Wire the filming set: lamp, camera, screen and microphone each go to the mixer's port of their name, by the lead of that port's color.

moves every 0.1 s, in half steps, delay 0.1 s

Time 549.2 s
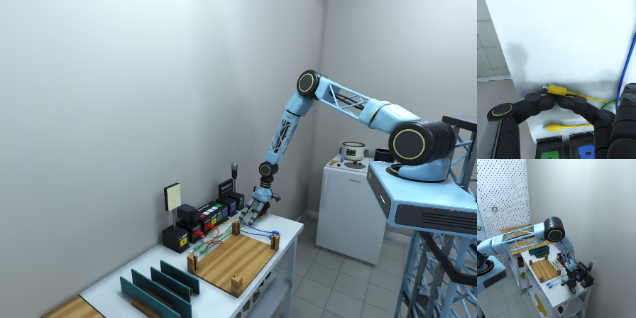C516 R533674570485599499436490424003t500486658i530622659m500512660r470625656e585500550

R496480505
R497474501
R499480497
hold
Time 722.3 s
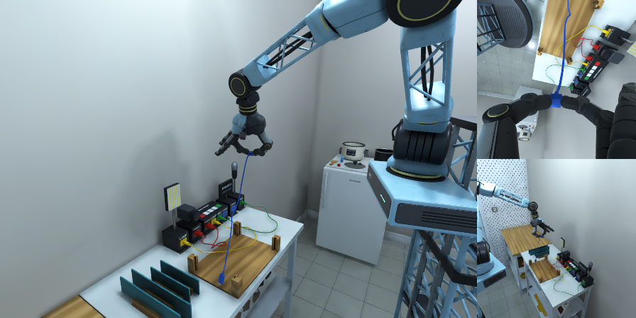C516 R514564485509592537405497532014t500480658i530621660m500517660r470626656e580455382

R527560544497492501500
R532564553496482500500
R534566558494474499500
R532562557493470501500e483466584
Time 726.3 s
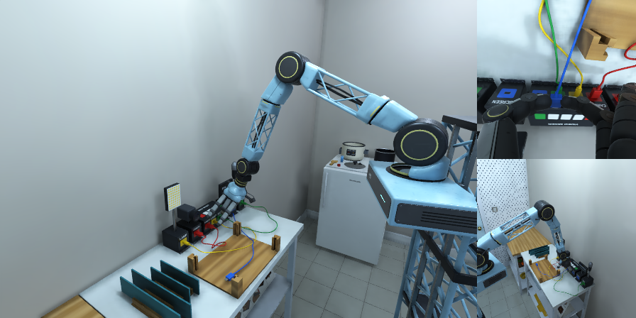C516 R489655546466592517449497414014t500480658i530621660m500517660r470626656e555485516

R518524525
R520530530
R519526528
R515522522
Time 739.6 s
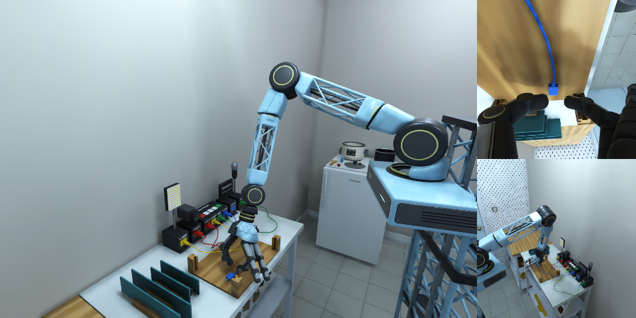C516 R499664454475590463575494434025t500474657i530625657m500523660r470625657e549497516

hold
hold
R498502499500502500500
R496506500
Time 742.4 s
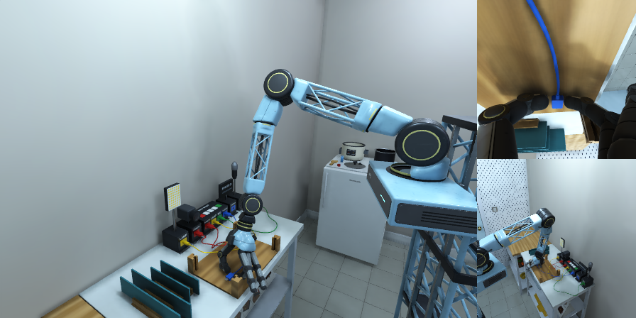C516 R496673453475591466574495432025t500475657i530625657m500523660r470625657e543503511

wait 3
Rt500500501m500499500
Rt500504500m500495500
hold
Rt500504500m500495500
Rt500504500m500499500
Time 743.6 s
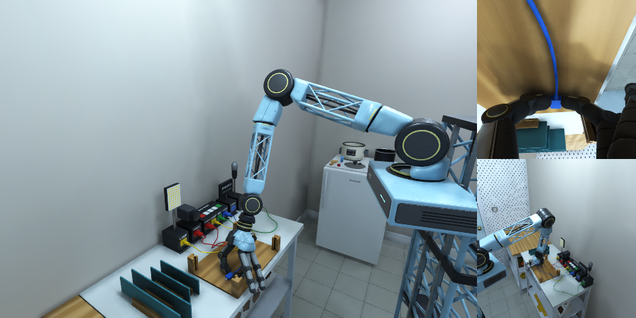C516 R496673453475591466574495432014t500479657i530620661m500517659r470620661e542503511

Rt500521488i500492506m500468479r500492506
R501506498i500492506r500492506
Ri500492505m500468478r500492505
Ri500492505r500492505
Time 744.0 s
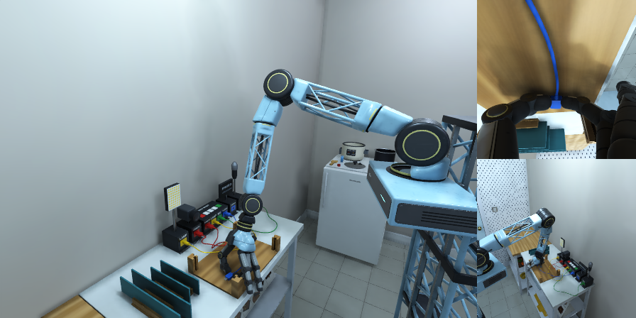C516 R496673453475591466574495432014t500480656i530610668m500517659r470610668e542503510

Ri500492505r500492505
Ri500492505r500492505
Ri500492504r500492504
hold
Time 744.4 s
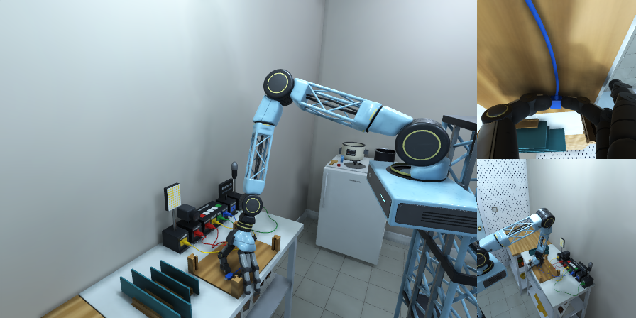C516 R496673453475591466574495432014t500480656i530600674m500517659r470601674e542503510

hold
R499506497i500496502r500496502
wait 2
Ri500513493r500513493
Ri500520487r500520488
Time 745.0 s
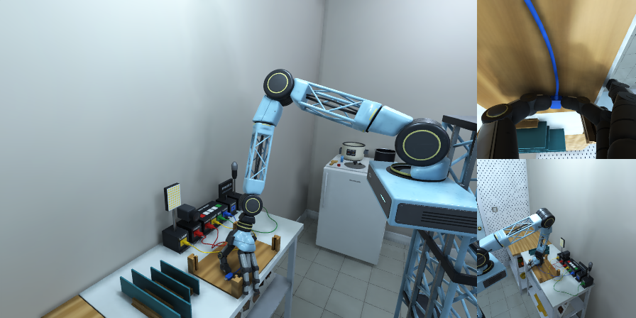C516 R496673453475591466574495433014t500480656i530600674m500517659r470598675e542503510

Ri500520487r500520487
Ri500519485r500519486
Ri500512490r500514489
Ri500506495r500508493
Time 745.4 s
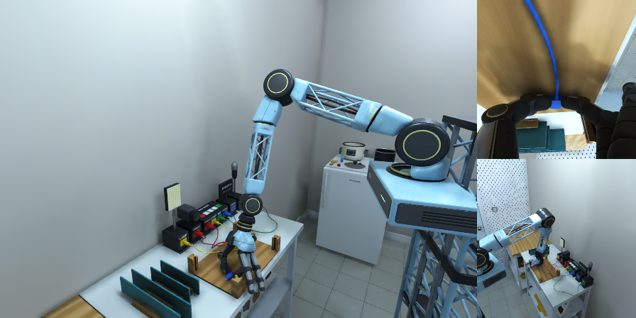C516 R496673453475591466574495432014t500480656i530624657m500517659r470624658e542503510

Rr500502498
Rt500520489
hold
hold
R500496500
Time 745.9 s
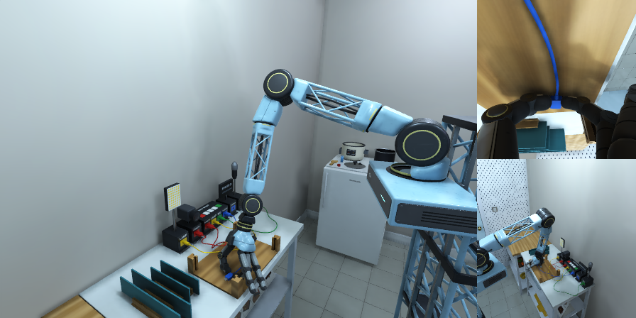C516 R496673453475591466574495432014t500480656i530626656m500517659r470623658e542503510

R500488500
R503470503
R508452508
R511436515500502500500
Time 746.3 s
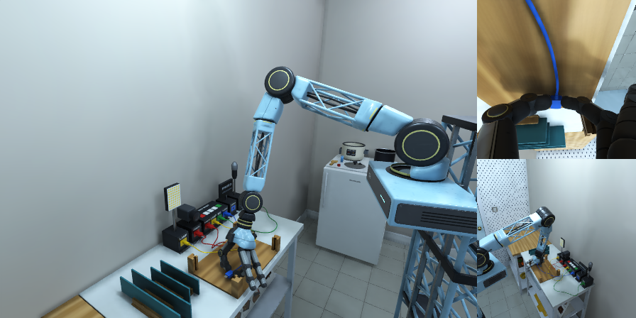C516 R497667454475590466573495432014t500480657i530626656m500517659r470623658e545498511

R515426526501504498500
R524424545502512496500
R533426564502520494500
R544434584503528493500
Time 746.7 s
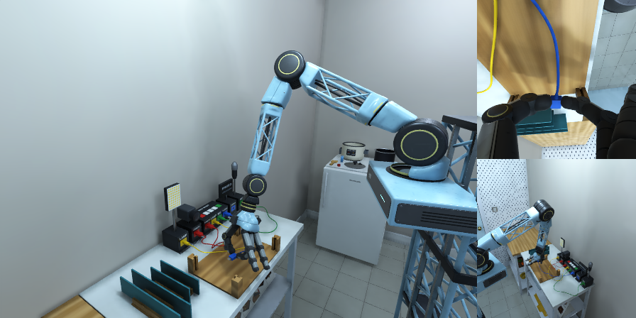C516 R501652463474591469567495426014t500480657i530626656m500517659r470623658e556482514

R550440597503532493500
R553454605503536493500
R553466610503538493500
R553480610502538494500
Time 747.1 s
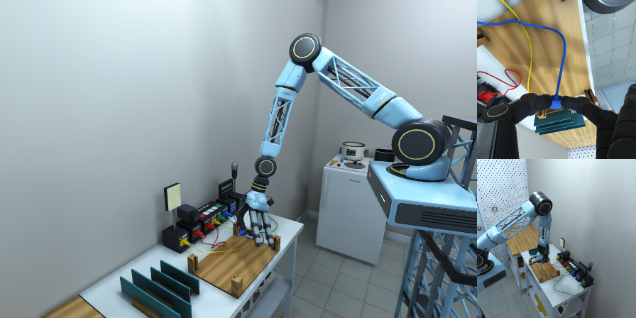C516 R512641485472593478546493411014t500480657i530626656m500517659r470623658e570469518

R550488611504536495500
R550494611503536497500
R547496614503538497500
R538498614503538499500
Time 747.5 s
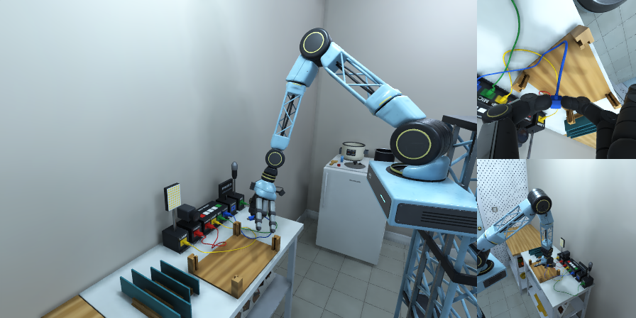C516 R522639508469594488520494402014t500480657i530626656m500517659r470623658e581464524

R524502617504538500500
R506508618504538500500
R493512619504538502500
R481516616503538503500
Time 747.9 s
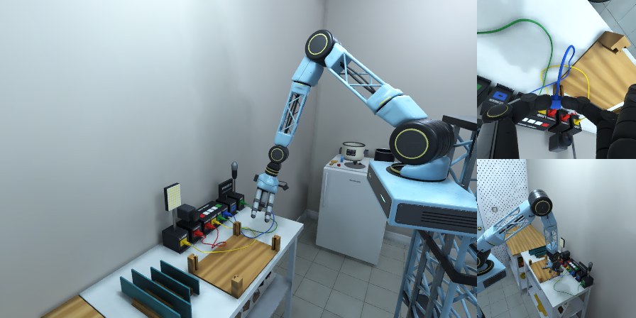C516 R524641533467594499492496400014t500480657i530626656m500517659r470623658e587466530

R472520610503538503500
R459526591502538505500
R444534574504536506500e451542498
R439540556504534506500e437548490
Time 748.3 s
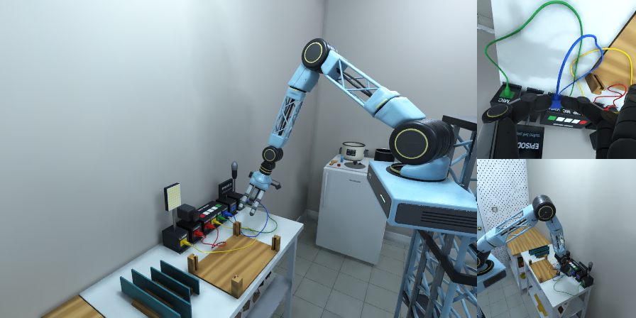C516 R516646554465593509465496406014t500480657i530626656m500517659r470623658e582474533

R437540545504532506500e433548484
R445536531502522505500e443542486
R458532521502514505500e457538493
R470526515
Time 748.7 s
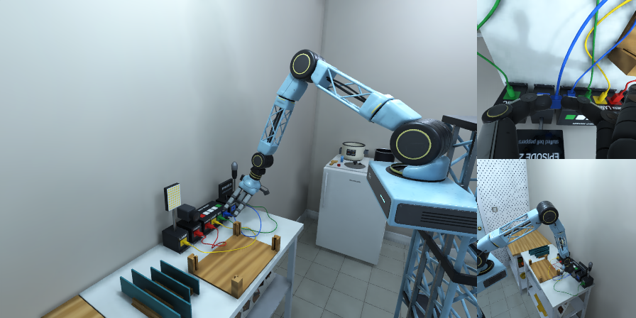C516 R505654562464592516450495414014t500480657i530626656m500517659r470623658e571483532

R480520511
R489514506
R492508503
hold
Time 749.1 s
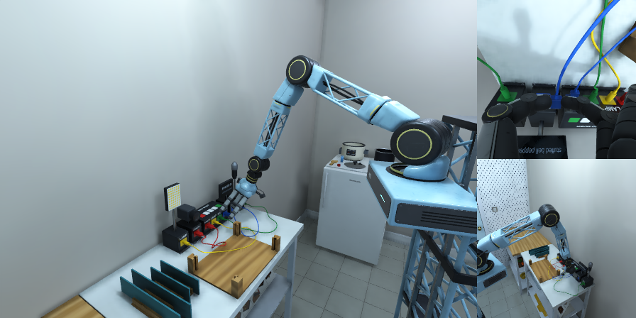C516 R502657564464592517449496414014t500480657i530626656m500517659r470623658e569487532

hold
hold
hold
hold
R508514512499500497500
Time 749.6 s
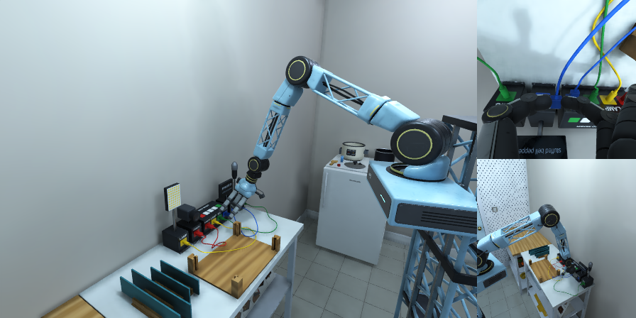C516 R502658564464592517449496414014t500480657i530626656m500517659r470623658e569487532

R518526525498500495500
R520530530
R513524525499502497500
R506518518499502497500
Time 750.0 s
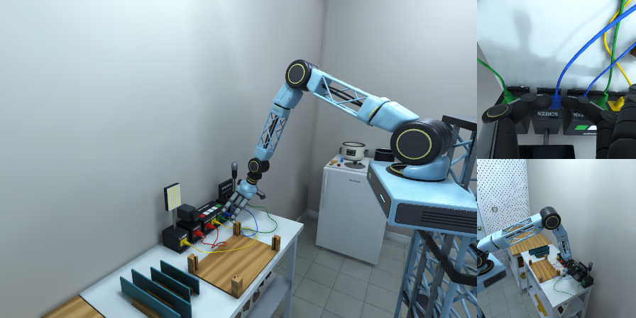C516 R505662569466593516449496414014t500480657i530626656m500517659r470623658e570492536

R497516512
R496508509
hold
hold
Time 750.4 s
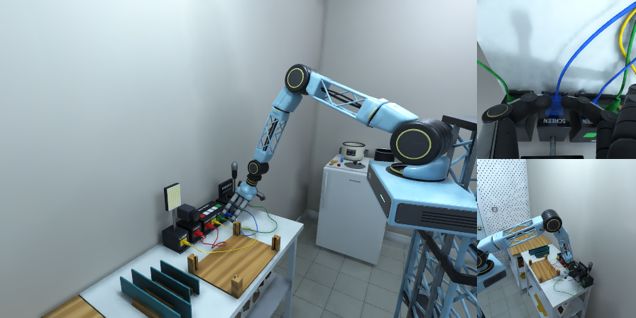C516 R505665571467593516448496414014t500480657i530626656m500517659r470623658e569495537

hold
hold
hold
R498502499
R497502501
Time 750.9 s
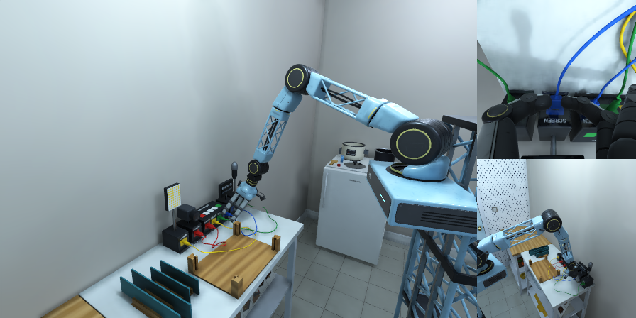C516 R505665571467593516448496414014t500480657i530626656m500517659r470623658e569495537

R497502503
R497502503
R497502503
R497502501
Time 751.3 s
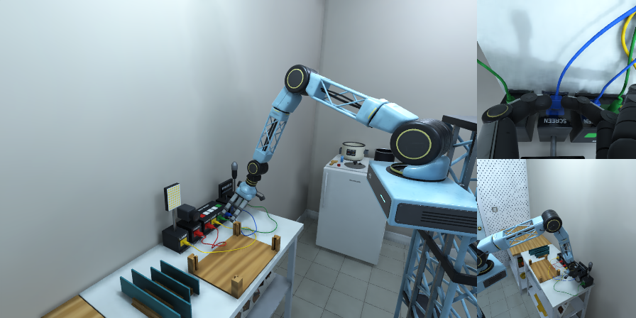C516 R504666572467593516448496414014t500480657i530626656m500517659r470623658e569496537

R497502501
R497502501
R497502503
R497500503
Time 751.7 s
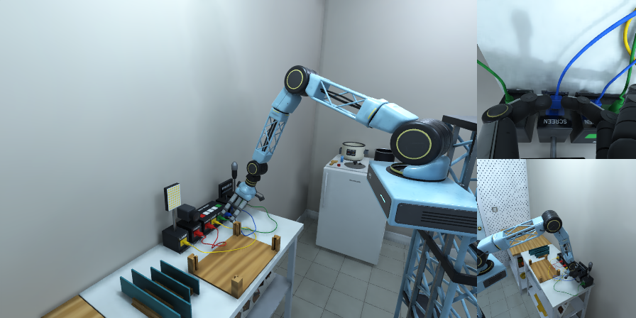C516 R503666572467593516448496414014t500480657i530626656m500517659r470623658e569496537

R497500501
R495502502
hold
R500500500
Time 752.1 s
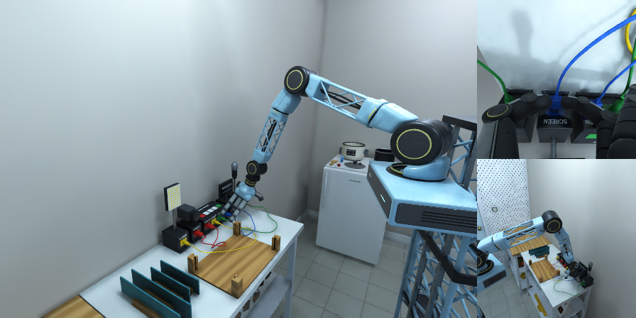C516 R503666572467593516448496414014t500480657i530626656m500517659r470623658e568497537

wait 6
R497500501
R496500500
R494500498
hold
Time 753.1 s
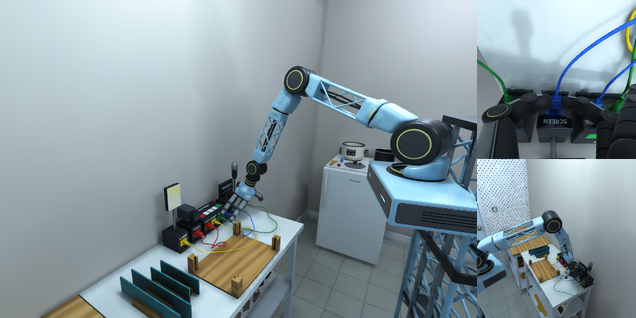C516 R503666572467593516448496414014t500480657i530626656m500517659r470623658e568497537

hold
R497500501
hold
R498500504
R500500504
R500500504
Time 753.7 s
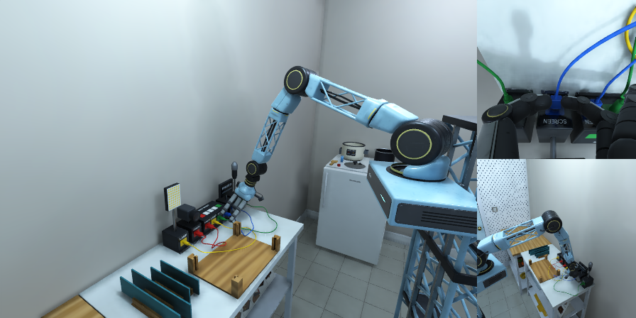C516 R503666572467593516448496414014t500480657i530626656m500517659r470623658e568497537

R499500506
R501500507
hold
hold
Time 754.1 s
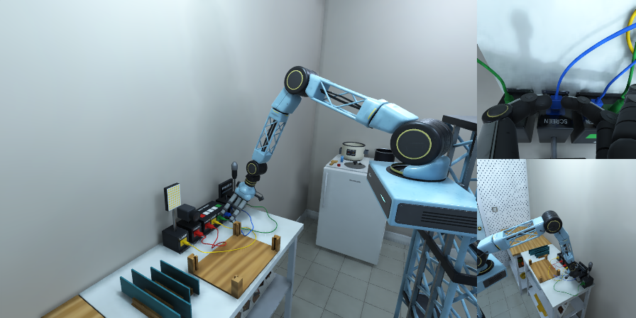C516 R503666573467593516449496414014t500480657i530626656m500518659r470623658e569497537

hold
R497498503500500500500
R494496504
R493498506
R493500506500498500500
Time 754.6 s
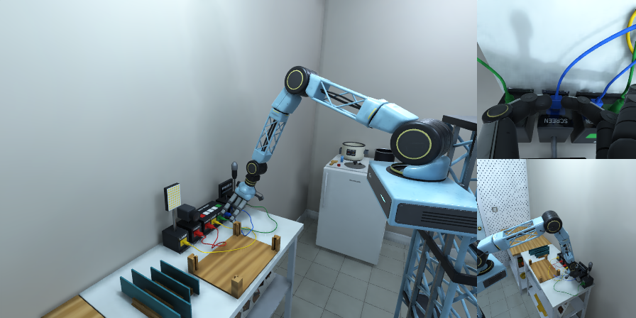C516 R503666573467593516449496414014t500480657i530626656m500518659r470623658e569497537

R493504506
hold
R493502506
R492500508
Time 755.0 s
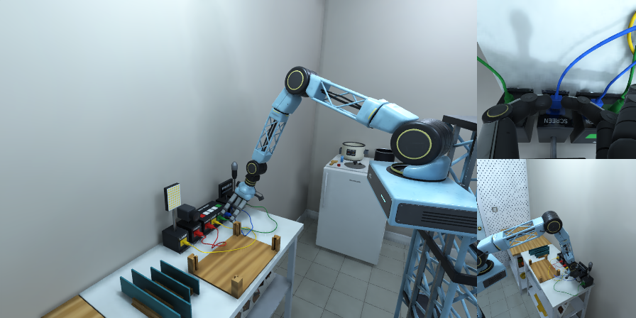C516 R503666573467593515450496413014t500480657i530626656m500517659r470623658e569497538

R492498508
R490498509
hold
R490502509500498500500
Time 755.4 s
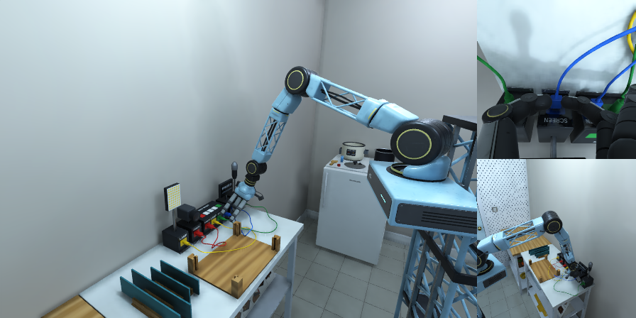C516 R502666573467593515450496413014t500480657i530626656m500518659r470623658e569497538

hold
R490504509
R490502509
R490500509
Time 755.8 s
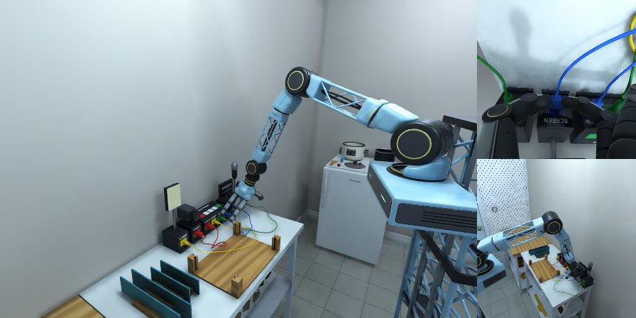C516 R502666573467593515451496413014t500480657i530626656m500518659r470623658e570498538

hold
R490500509
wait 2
R488498508
R487496510
R487498510
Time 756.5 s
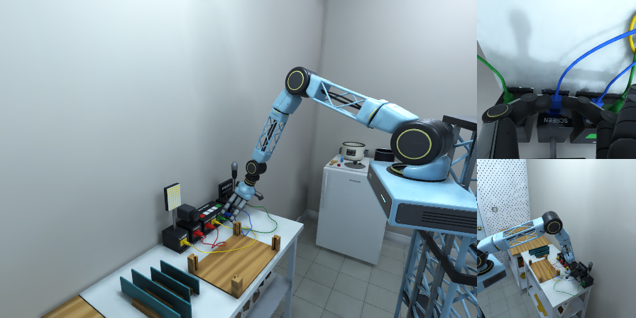C516 R502666573467593515451496413014t500480657i530626656m500518659r470624658e570497538

R487502510502498501500
R487506510
hold
R485502509
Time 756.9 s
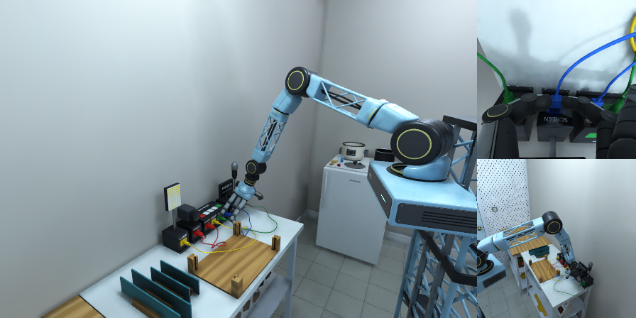C516 R502666573466593515452497412014t500480657i530626656m500518659r470624658e570498538

R485502511
R485500511
R484498513
R482500512
R482502512500500500500
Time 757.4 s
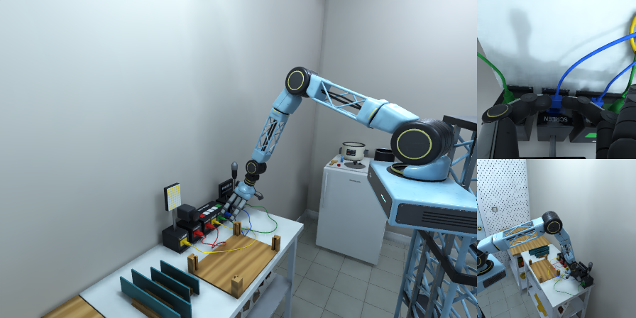C516 R502666573467593515452497412014t500480657i530626656m500518659r470624658e570498538

R485504511
R485504511r500504496
Rr500507493
R485502509
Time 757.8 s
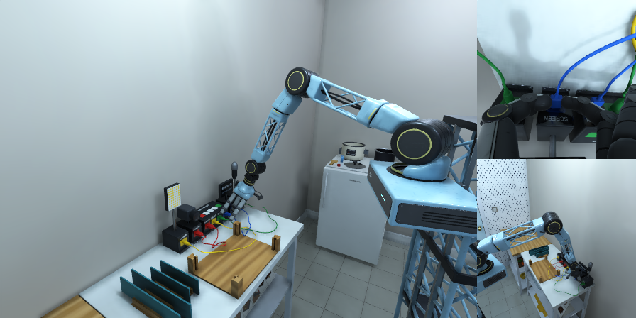C516 R501666574467593514452496412014t500480657i530626656m500518659r470624657e570498539

Rr500506494
Rr500503497
Rr500498502
hold
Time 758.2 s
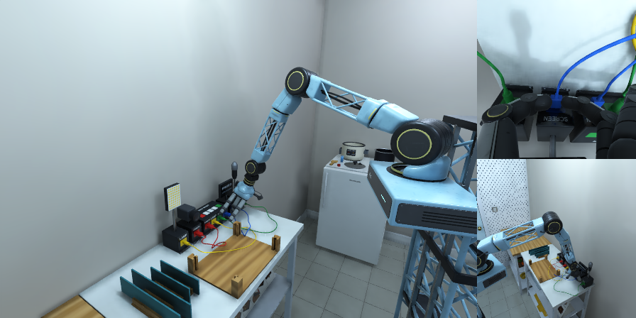C516 R501666574467593515452496413014t500480657i530626656m500518659r470628654e569498538

R487500510t500500501i500499501m500487494r500495505
R493500506t500494501m500507501
R499502502t500492501m500509501
Rt500493501m500510501r500500499
Rt500496501m500505501r500501499
Rt500500501m500499500r500499501
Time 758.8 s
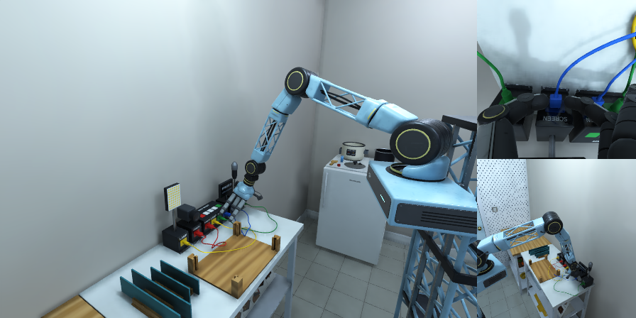C516 R501666574466593514452496412029t500473658i530625657m500526660r470626655e570498539

R500498500t500502500r500497502
R500488500r500496503
R503474499r500497503
R505462498r500497503
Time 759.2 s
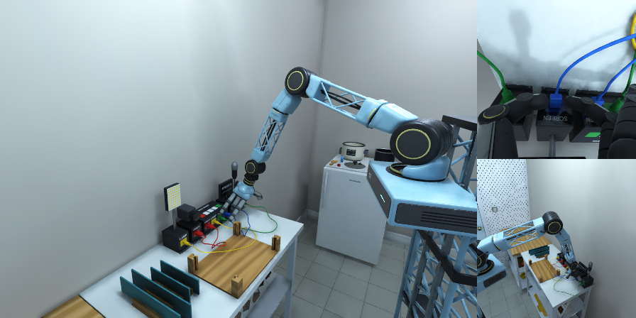C516 R501665574467593515452497412027t500474658i530625657m500524660r470624657e570496538

R507454494r500498502
R509446493r500500499
R513444490r500502498
R509462493
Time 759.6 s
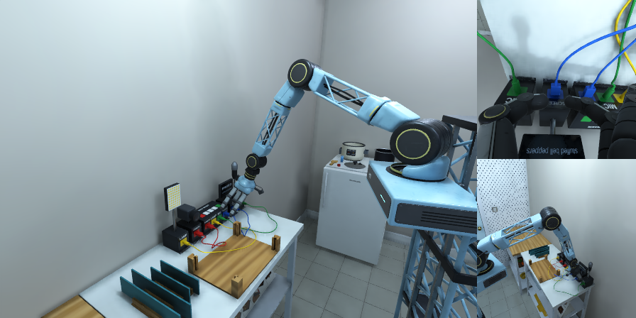C516 R503654573466593515452497412026t500474658i530625657m500524660r470622659e574486535

R503486497
hold
hold
R512484477t500498500m500502500
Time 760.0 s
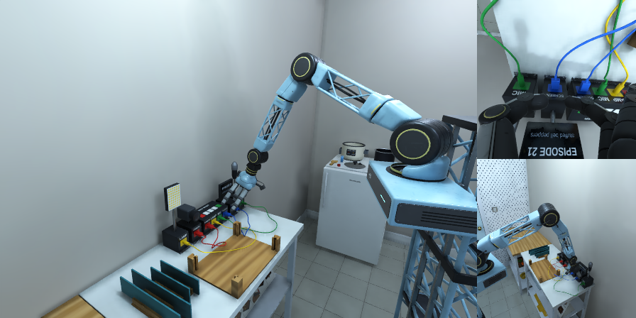C516 R503651572467593515452496413026t500474658i530625657m500524660r470624657e574484535

R524466454t500495500m500505500
R534450436t500491500m500509500
R538446427501502498500t500489502m500511502
R541444424501504498500t500488507m500511507
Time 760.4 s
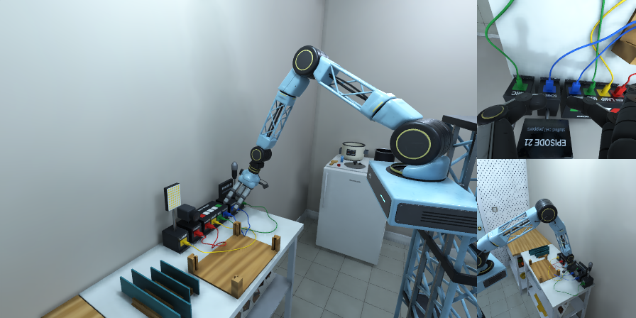C516 R509644562466593515452497413038t500469658i530625657m500530660r470624657e576472527

R540442421503504499500t500489511m500511512
R540440421503504499500t500489514m500507513
R540442421501504498500t500489511m500511511
R540444421501504498500t500489507m500511506
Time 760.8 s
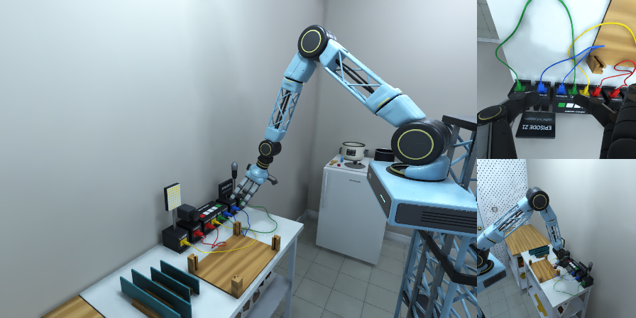C516 R518631546467593518449498414065t500455671i530625657m500543674r470624657e577457512

R540442421501504498500t500489503m500512503
R540442421501504498500t500489501m500511501
R539442423501504498500t500488499m500512500e529440423
R538446427t500488499m500512500
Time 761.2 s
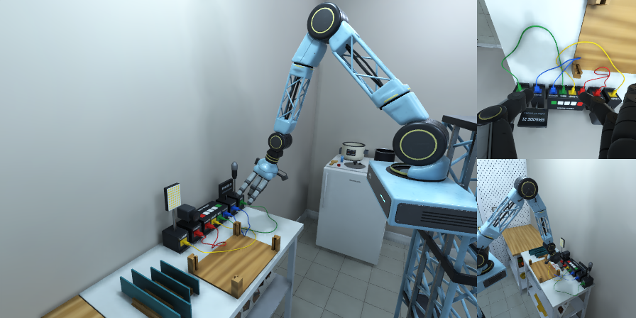C516 R526619530468593520446499416094t500440677i530625657m500557678r470624657e582443495

R535452434501502498500t500488500m500512500
R529460447t500488500m500511500
R520470459t500486500m500511500
R511482479t500488500m500511500
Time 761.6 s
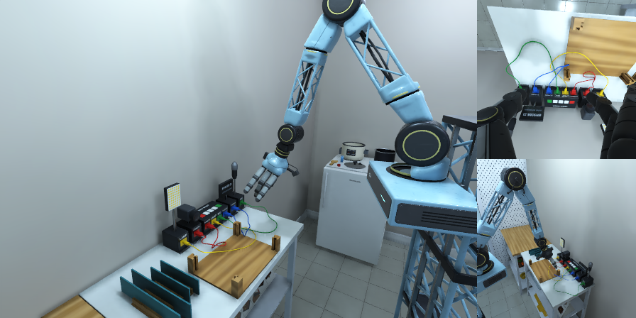C516 R533609517468593521445500416122t500427676i530625657m500572678r470624657e588435483

Rt500490500m500511499
Rt500489500m500511500
Rt500491500m500510500
R500500500t500492500
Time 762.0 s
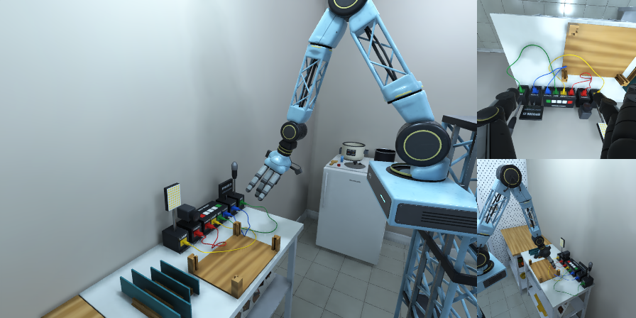C516 R534608515469593521445500416150t500413676i530625657m500587678r470624657e588434481

hold
hold
hold
hold
